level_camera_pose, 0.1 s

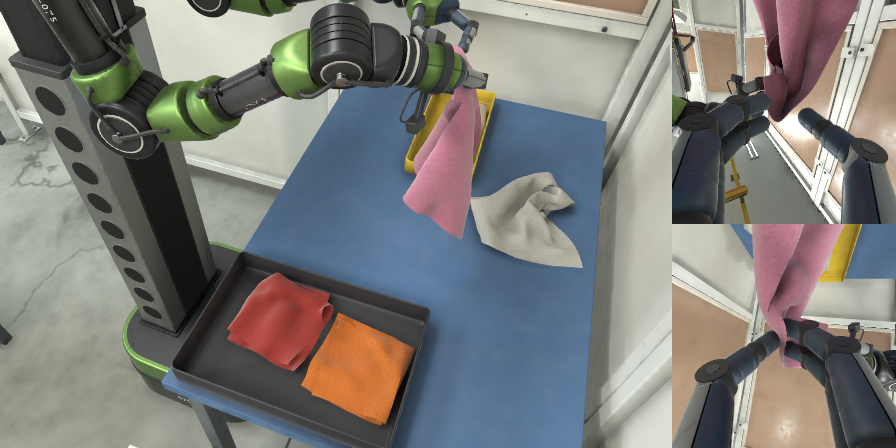R 182 458 675, 52 59 62, -84 22 51, 0, tips 0 -11 146, 12 4 148, -12 4 147. L 181 464 782, 13 7 -99, 99 0 13, 25, tips 0 22 146, 12 -21 147, -12 -20 146. Base. Camera 892, 0 75 66, 100 0 0
R545615419552559562416522551000t500500500i500500500m500500500 L545616445513507401599500513025t500500500i500500500m500500500 B500500500

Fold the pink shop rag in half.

R545615419557559557421521557000t500525486i500480489m500482490 L544617443518503402598500518025i500501500
